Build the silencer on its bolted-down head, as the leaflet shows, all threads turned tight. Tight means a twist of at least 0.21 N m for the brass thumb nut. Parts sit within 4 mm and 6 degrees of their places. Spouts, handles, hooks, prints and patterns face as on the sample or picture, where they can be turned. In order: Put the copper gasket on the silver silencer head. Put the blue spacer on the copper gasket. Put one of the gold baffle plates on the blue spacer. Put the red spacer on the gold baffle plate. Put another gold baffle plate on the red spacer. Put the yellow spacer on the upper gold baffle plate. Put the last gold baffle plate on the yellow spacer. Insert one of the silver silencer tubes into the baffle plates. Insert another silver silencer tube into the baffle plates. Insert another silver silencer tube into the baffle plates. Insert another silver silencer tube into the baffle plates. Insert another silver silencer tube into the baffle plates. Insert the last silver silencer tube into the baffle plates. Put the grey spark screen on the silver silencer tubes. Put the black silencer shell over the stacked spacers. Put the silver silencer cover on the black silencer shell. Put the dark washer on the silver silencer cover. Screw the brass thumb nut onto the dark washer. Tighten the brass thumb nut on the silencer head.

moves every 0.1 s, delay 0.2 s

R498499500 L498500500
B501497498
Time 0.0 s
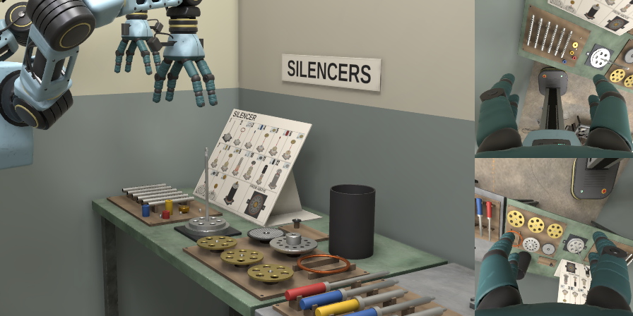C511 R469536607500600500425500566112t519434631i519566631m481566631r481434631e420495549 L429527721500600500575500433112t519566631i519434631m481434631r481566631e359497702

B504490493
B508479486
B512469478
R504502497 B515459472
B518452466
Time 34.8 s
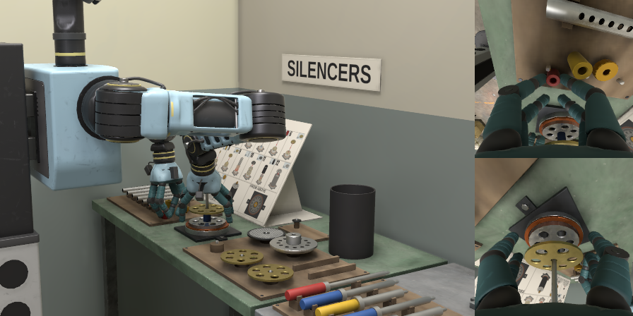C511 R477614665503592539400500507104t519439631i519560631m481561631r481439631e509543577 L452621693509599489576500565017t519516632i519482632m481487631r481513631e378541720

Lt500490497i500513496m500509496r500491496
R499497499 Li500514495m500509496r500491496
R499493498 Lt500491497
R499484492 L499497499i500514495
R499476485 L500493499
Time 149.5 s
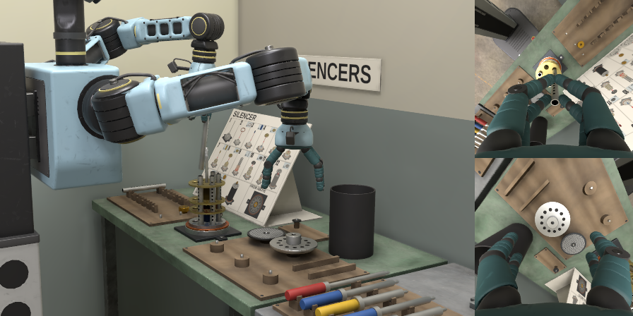C511 R528584621500600500401500517107t519439631i519562631m481561631r481439631e513521546 L473553676490599503526500597000t519508630i519495630m481489631r481515631e411506709

L498505499
L497510500i500503499
L497514500
L497515500i500504499
L498513500
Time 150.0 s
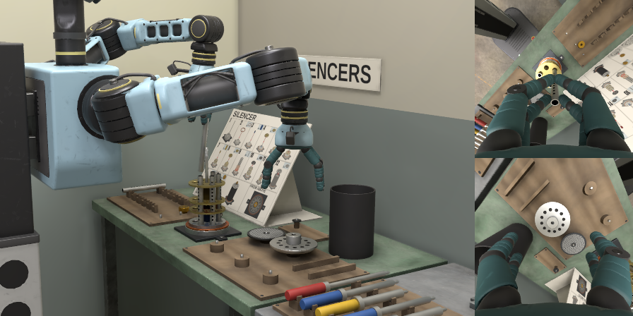C511 R528584621500600500401500517107t519439631i519562631m481561631r481439631e513521546 L473556676490599503526500597000t519508630i519494630m481489631r481515631e410507709

L498510500
L499506500
L500503499
L502502498
L503501498
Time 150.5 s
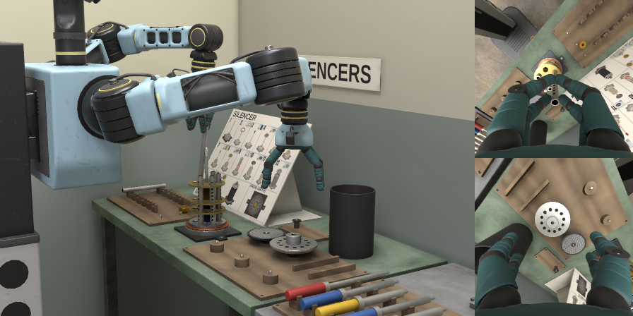C511 R528584621500600500401500517107t519439631i519562631m481561631r481439631e513521546 L473560676490599503526500597000t519508630i519495631m481489631r481515631e410509710

L501503499
L498504500i500503498
L495508500
L494509501
L494509501
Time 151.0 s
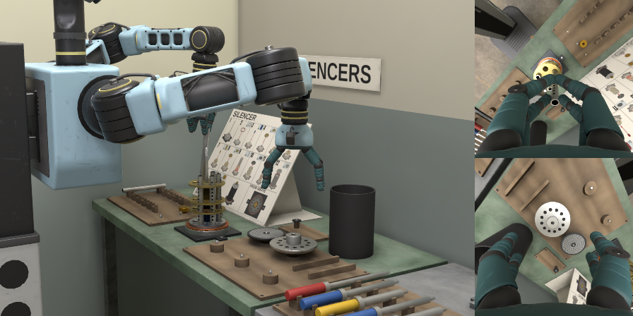C511 R528584621500600500401500517107t519439631i519562631m481561631r481439631e513521546 L473562676490599503526500597000t519508630i519495630m481489631r481515631e411510710

L496507501
Li500503499e500499499
hold
hold
Li500504499
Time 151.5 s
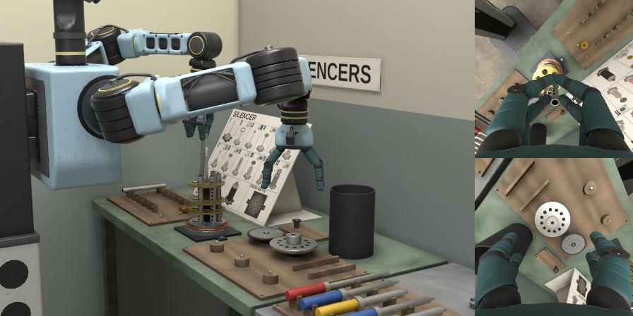C511 R528584621500600500401500517107t519439631i519562631m481561631r481439631e513521546 L472565677490599503526500597000t519508630i519494630m481489631r481515631e410510711

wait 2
L497500500
L494501501
L491506502
L490512502
L492521501500500498500
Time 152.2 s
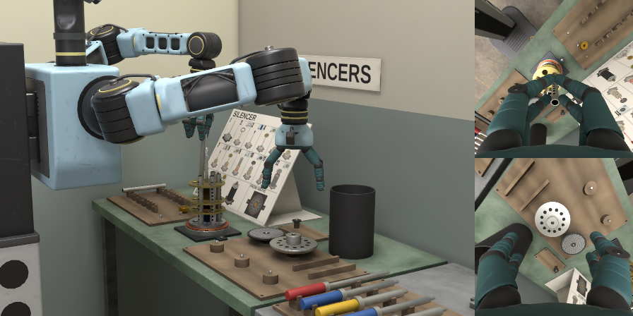C511 R528584621500600500401500517107t519439631i519562631m481561631r481439631e513521546 L471565677490599503526500597000t519508630i519495631m481489631r481515631e408510712

L496529500499500495500
L498535500497500489500
L499538500496500484500e476520513
L498538500495500481500e470520513
L498535500495500481500i500503498
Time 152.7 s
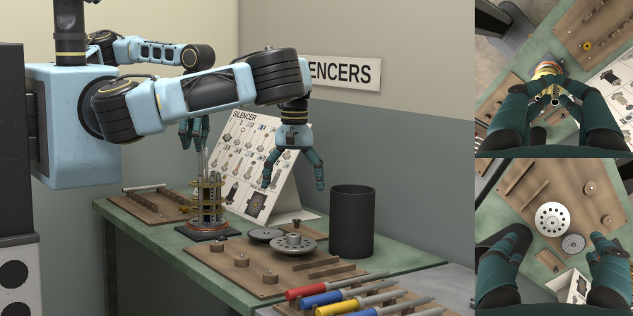C511 R528584621500600500401500517107t519439631i519562631m481561631r481439631e513521546 L469576677497600501526500597000t519508630i519495631m481489631r481515631e403516715

L498530499496500486500
L498525499497501491500
L498518499
L499511499
L499505499
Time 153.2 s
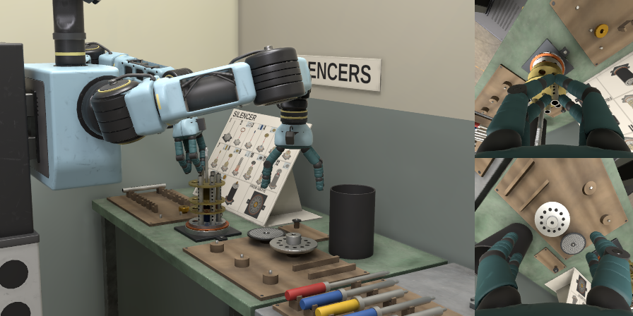C511 R528584621500600500401500517107t519439631i519562631m481561631r481439631e513521546 L469590677518598495527500596000t519508630i519495630m481489631r481515631e395523719

hold
Li500504499
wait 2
Lt500499500i500502499m500504498
Lt500503500i500496500m500500499r500498499
Lt500508501i500490501m500495500r500502500
Lt500509500i500488500m500494500r500503500
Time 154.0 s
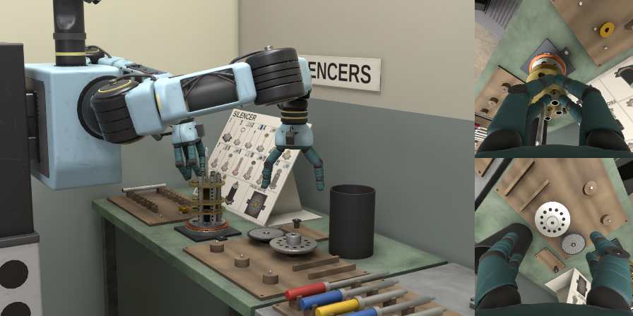C511 R528584621500600500401500517107t519439631i519562631m481561631r481439631e513521546 L469591677518598495527500596000t519509631i519494631m481488631r481515631e394524719

Lm500494500r500503500
Lt500504500m500496500
Lm500498500
hold
L499498499
L498495500
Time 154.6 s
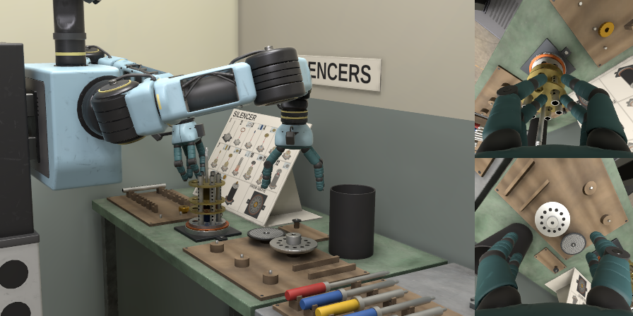C511 R528584621500600500401500517107t519439631i519562631m481561631r481439631e513521546 L469591677518598495527500596020t519518631i519482631m481482631r481518631e395524719

L494488501
L488478502
L481467504
L475459506
L476453506
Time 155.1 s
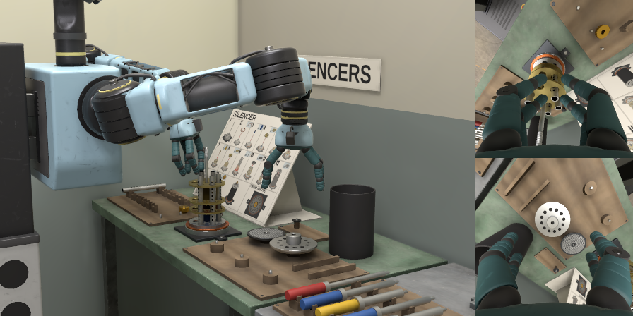C511 R528584621500600500401500517107t519439631i519562631m481561631r481439631e513521546 L467585678519598495527500596020t519518631i519482631m481482631r481518631e390523719

L482448504e481488497
L490452502
L496464500
L498479499
L499490499
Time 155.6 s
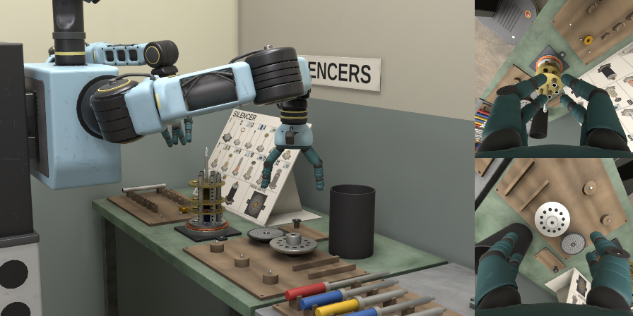C511 R528584621500600500401500517107t519439631i519562631m481561631r481439631e513521546 L460566680519598495527500596020t519518631i519482631m481482631r481518631e382519718

hold
hold
hold
B501500500
B507501500
B516503501
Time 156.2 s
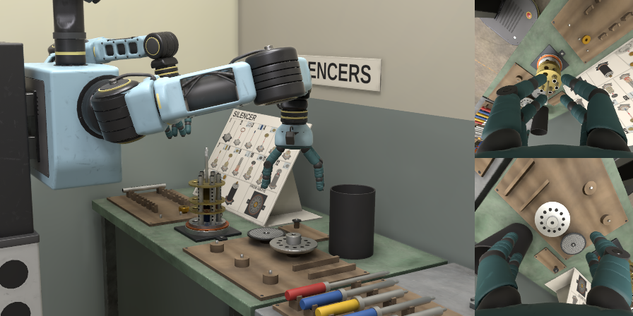C511 R528584621500600500401500517107t519439631i519562631m481561631r481439631e513521546 L460564680518598495527500596020t519518631i519482631m481482631r481518631e382519718

B521505501
B517504501
hold
hold
hold
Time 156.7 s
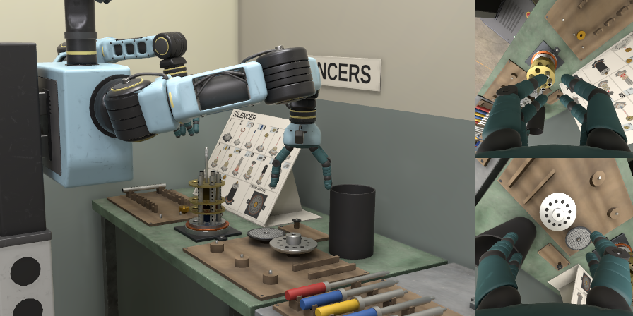C511 R535585628500600500401500517107t519439631i519562631m481561631r481439631e519521551 L467565686518598494527501596020t519518631i519482631m481482631r481518631e388519723

hold
hold
hold
hold
hold
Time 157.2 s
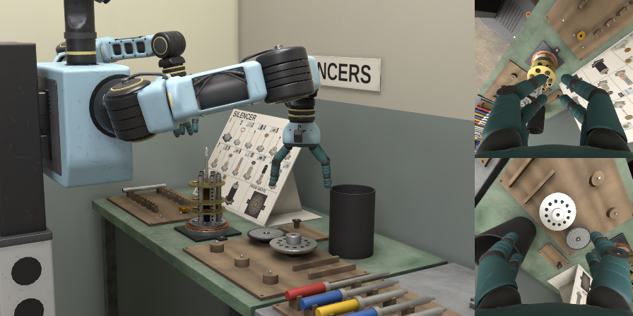C511 R533584626500600500401500517107t519439631i519562631m481561631r481439631e518521551 L465564685518598495527500596020t519518631i519482631m481482631r481518631e388519723

hold
hold
hold
R497503502t500503500i500496500m500497500r500503500 L499502504500499501500i500499500
R492507506t500503501i500495502m500494502r500506502 L496504509499497502500
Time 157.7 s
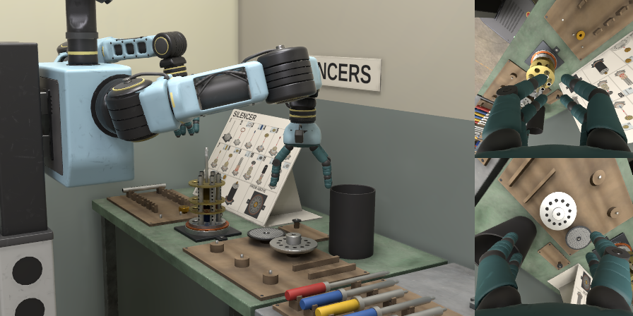C511 R533584626500600500401500517107t519439631i519562631m481561631r481439631e518521551 L465564685518598495527500596020t519518631i519482631m481482631r481518631e387519723

R480518517t500502500i500497500m500497500r500502500 L490510525498493505500
R470529528t500503501i500496501m500495501r500505501 L485517541497489508500
R461540536t500501499i500500499m500501499r500499499 L480525557496486511500
R458545539t500502501i500497501m500496501r500505501 L478529565495483513500
R464545532500501500500t500499499i500501499m500502499r500498499 L476531569496482514500
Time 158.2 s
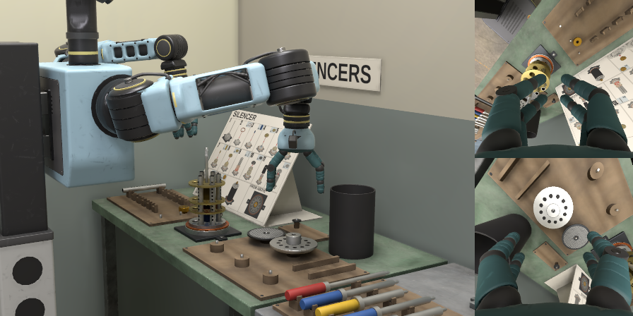C511 R527591632500600500401500517098t519442632i519557632m481556632r481444632e519523559 L462568694513599494518504598021t519518631i519481631m481482631r481518631e382523723

R474541522r500498500 L475531570497482515500
R485530511i500502499 L475531570498482515500e497506500
R493519504 L476531569499482515500
R498509500m500501500 L476531570500481515500
L476531570501481516500
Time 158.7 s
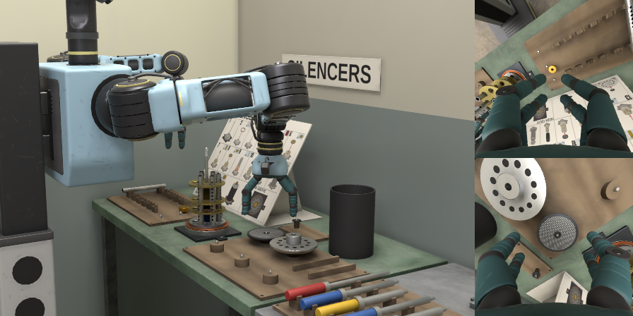C511 R516607643500600499402500517099t519442631i519557631m481557631r481442631e518530570 L452581722495599487492512599021t519518631i519481631m481482631r481518631e379529723

R500501499 L475531571501482516500
L476531570502482516500
L476532568503483515500e543504503
L478532562503484514500
L483532549503488511500
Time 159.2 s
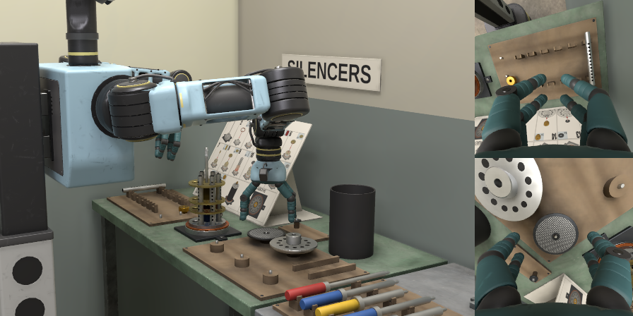C511 R515609644500600500402500517099t519442631i519558631m481558631r481442631e518531570 L442594751478596482464509593021t519518631i519481631m481482631r481518631e389530725

L488531533503492508500
L494524517
L497516507
hold
hold
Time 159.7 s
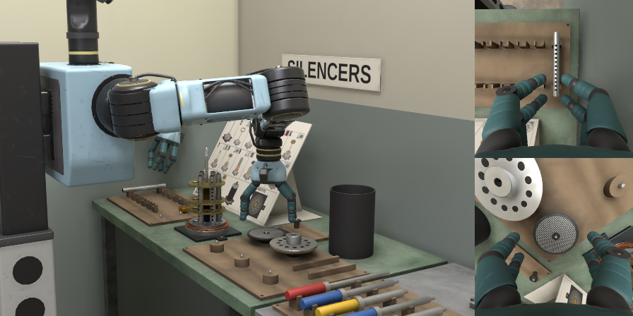C511 R515609644500600500402500517099t519442631i519558631m481558631r481442631e518530570 L436606768468593480451501587021t519518631i519481631m481482631r481518631e403536724

L500500499501500500500
L500499498
hold
hold
hold
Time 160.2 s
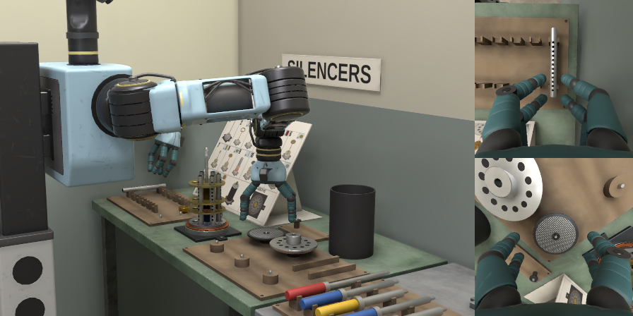C511 R515609644500600500402500517099t519442631i519558631m481558631r481442631e518530570 L436608768468593481451500587021t519518631i519481631m481482631r481518631e403536724

hold
hold
R500500498 L500498498
R500500497
hold
R500499498
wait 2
L499501498
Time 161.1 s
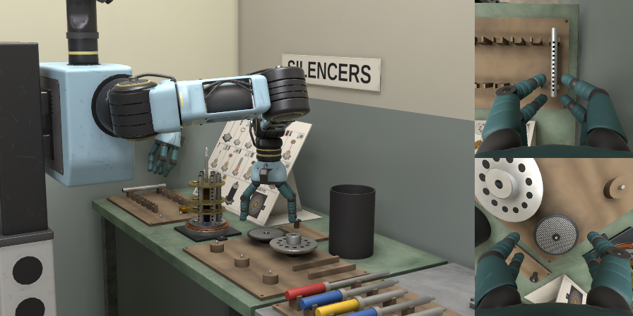C511 R516609643500600500402500517099t519442631i519558631m481558631r481442631e518530570 L436607768468593481451500587021t519518631i519481631m481482631r481518631e403536724

L499503498
L499511497
L499518498
L499522498
L499521498
L499516498
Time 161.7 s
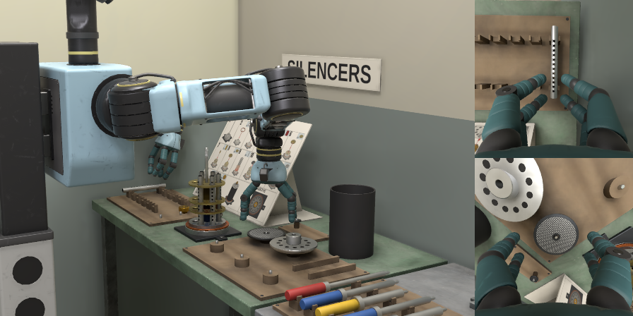C511 R515609643500600500402500517099t519442631i519558631m481558631r481442631e518530570 L436611768468593481451500587021t519518631i519481631m481482631r481518631e405538724

hold
L499503498
hold
hold
L500499499
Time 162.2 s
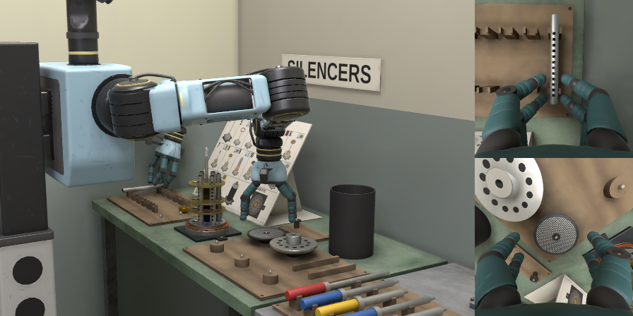C511 R515609643500600500402500517099t519442631i519558631m481558631r481442631e518530570 L436617768468593481451500587021t519518631i519481631m481482631r481518631e406541724

hold
hold
hold
L499499498t500495500i500504500m500506500r500495500
L499500499
Lt500495500i500504500
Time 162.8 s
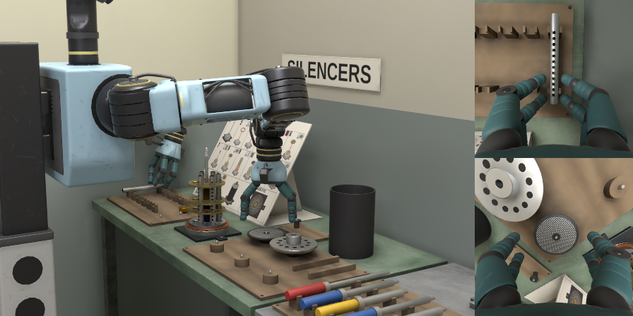C511 R516609643500600500402500517099t519442631i519558631m481558631r481442631e518530570 L436617768468593481451500587020t519517631i519482631m481482631r481518631e406541724

Lt500495500i500504500m500506500r500495500
Lt500495500i500504500m500501499r500500501
Lt500495500i500504500m500500499r500501500
Lt500495500i500504500m500500499
Lt500495500i500504500r500500499
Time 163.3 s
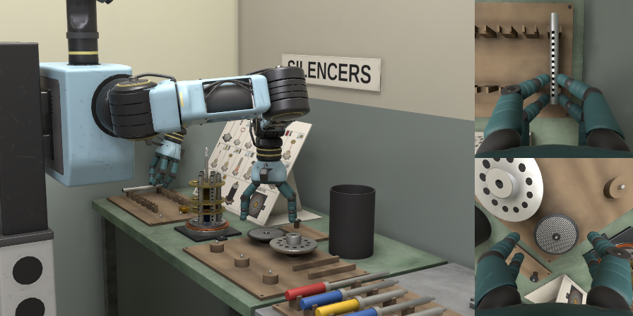C511 R516609643500600500402500517099t519442631i519558631m481558631r481442631e518530570 L436617768468593481451500587005t519509631i519488631m481487631r481515632e406541723

Li500504500
Li500504500
Li500505500
Lt500498499i500501499m500502499r500499499
Lt500495498i500506497m500507498r500494498
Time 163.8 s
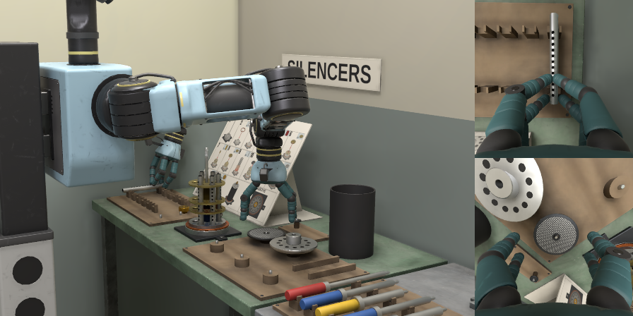C511 R515609643500600500402500517099t519442631i519558631m481558631r481442631e518530570 L436617768468593481451500587000t519505632i519492631m481486631r481515631e406541723

Lt500492496i500510495m500511496r500489496
L499498498t500490495i500513494m500513495r500487495
L499496498r500489496
L498492497t500491496
L496487496m500513494
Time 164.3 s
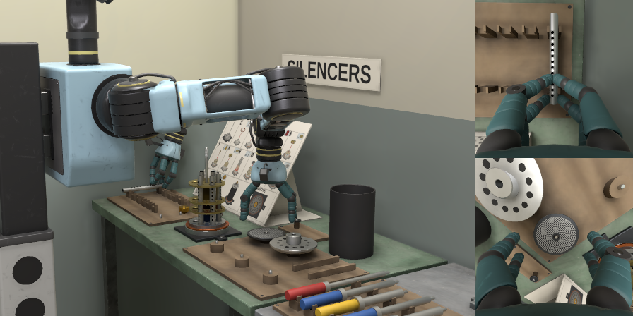C511 R515609643500600500402500517099t519442631i519558631m481558631r481442631e518530570 L436617768468593481451500587000t519504631i519493630m481487631r481512630e406541724

L493479494
L490470493m500512495r500489496e478482504
L484462490501500499500e467478503
L479457487e460478502
L472456483
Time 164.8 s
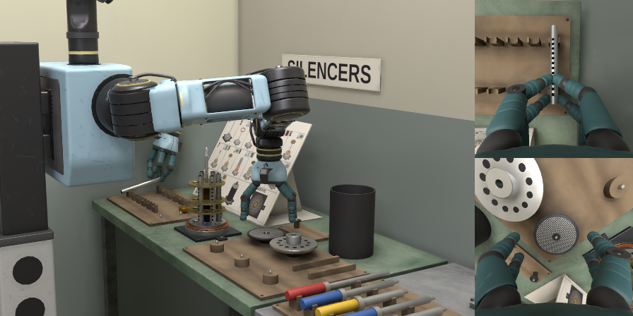C511 R516609643500600500402500517099t519442631i519558631m481558631r481442631e518530570 L434608767468593482451500587000t519504631i519493631m481488630r481513631e398535725

L468457480500500499500
L467463479
L468470480t500497499i500503499m500503499r500497499
L472479483t500498499i500502499
L478485486500500500500
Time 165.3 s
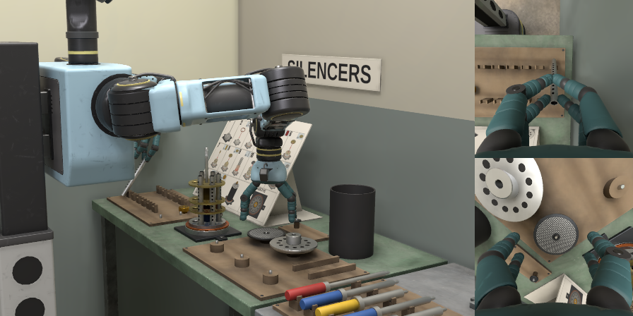C511 R515609643500600500402500517099t519442631i519558631m481558631r481442631e518530570 L420591759470594483451500587000t519504631i519492631m481488631r481514631e377531723

L484491490i500503498
L488494492
L492495494
L493494495
L495491495
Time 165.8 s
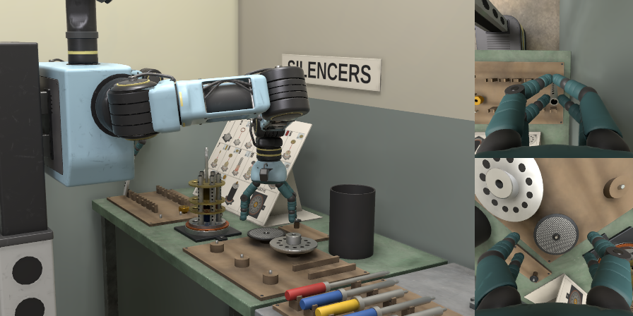C511 R515609643500600500402500517099t519442631i519558631m481558631r481442631e518530570 L415588756470594484451499587000t519504631i519491630m481487631r481514631e368534721

L497486493500499500500t500498499
L501478489500498500500
L506472483500497499500
L512470475500496499500
L518471469501495499500e503494500
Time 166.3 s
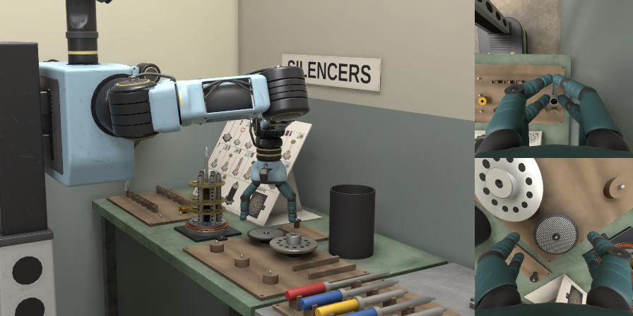C511 R515609643500600500402500517099t519442631i519558631m481558631r481442631e518530570 L414582753471594483449500586000t519505631i519492630m481487631r481514631e366534720

L524473461501493498500
L532475451501491498500i500503499
L537476442501490497500
L541478436501489498500e517483504
L543479434501489497500e521476504
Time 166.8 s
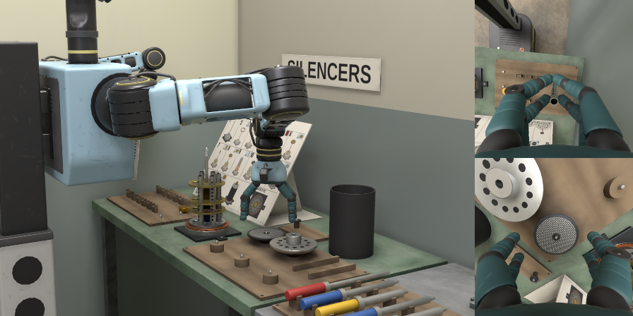C511 R515609643500600500402500517099t519442631i519558631m481558631r481442631e518530570 L425572737475595483441499581000t519505631i519491630m481487631r481514631e368532721

L543479433501488497500e525470503
L543479433501488497500
L543479432501487497500
L544480432501487497500
L544480432501488497500e542464495
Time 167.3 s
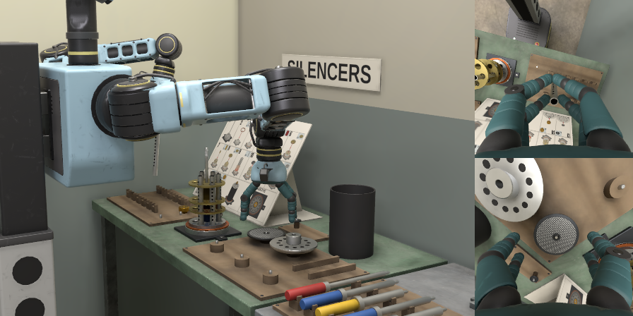C511 R516609643500600500402500517099t519442631i519558631m481558631r481442631e518531570 L443563710481597483429498571000t519504631i519491631m481487631r481514631e378521722

L544480433501488497500e545462491
L543480434501488497500e547462486
L540482437501489497500e546466483
L536484443501490497500
L530487453501492498500
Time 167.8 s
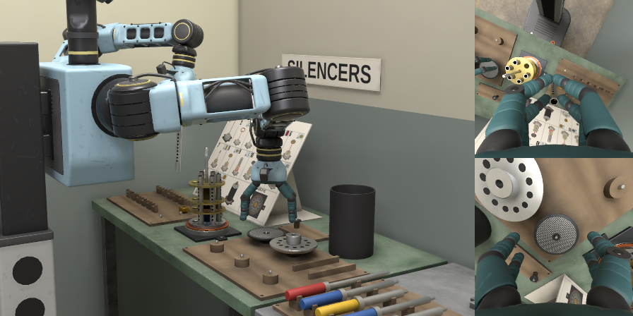C511 R516609643500600500402500517099t519442631i519558631m481558631r481442631e518530570 L461555684486598483419499558000t519504631i519491631m481487631r481514631e396506718

L523490465500493498500
L515493476
L509496486
L504497492500499499500
hold
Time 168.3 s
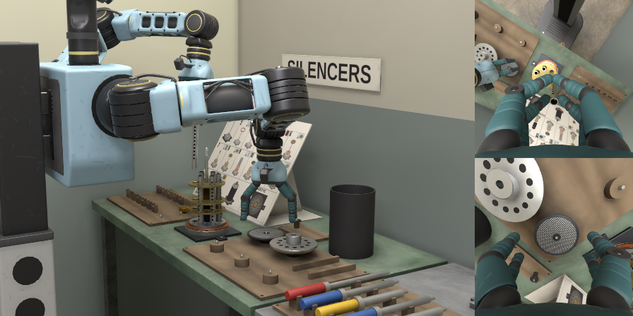C511 R516609643500600500402500517099t519442631i519558631m481558631r481442631e518530570 L470551670490598483414499551000t519505631i519491631m481487631r481514631e407499713

hold
hold
hold
hold
L499500500
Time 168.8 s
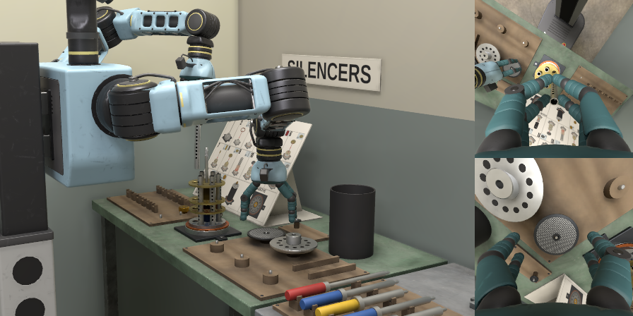C511 R516609643500600500402500517099t519442631i519558631m481558631r481442631e518530570 L471551669490598484414500551000t519505631i519491631m481487631r481514631e407499712

hold
hold
hold
L498500499
L498501498
